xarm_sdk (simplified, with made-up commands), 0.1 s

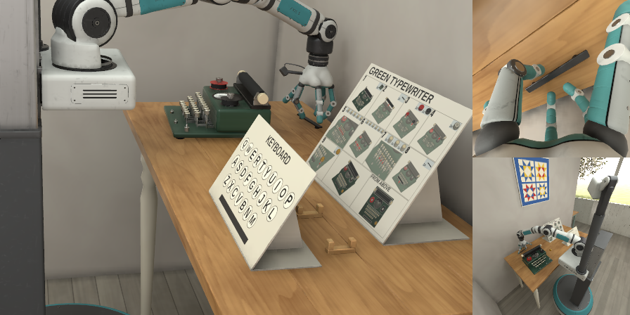R 744 266 32, 0 0 -100, 99 11 0, 46, tips 0 -31 147, 112 -36 130, 18 25 147, -18 25 147, -113 -37 129. Base. Camera -42 -1616 580, 27 91 -33, 96 -26 7
arm.set_servo_cartesian([744.1, 265.6, 31.6, -179.9, -0.2, 96.5])
arm.set_gripper_position(247)
arm.move_thumb(0.0, -31.0, 146.9)
arm.move_index(111.8, -36.2, 130.2)
arm.move_middle(18.4, 25.0, 146.6)
arm.move_ring(-18.2, 25.0, 146.6)
arm.move_little(-112.5, -36.5, 129.3)
base.move(0.0, 0.0, 0.0)

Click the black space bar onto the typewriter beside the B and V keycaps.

arm.set_servo_cartesian([743.3, 265.9, 27.9, -180.0, -0.2, 96.5])
arm.move_thumb(0.0, -30.1, 146.9)
arm.move_index(113.5, -36.8, 128.4)
arm.move_middle(18.5, 25.0, 146.5)
arm.move_ring(-17.8, 24.3, 146.7)
arm.move_little(-112.8, -36.3, 128.9)
base.move(0.1, 0.0, 0.0)
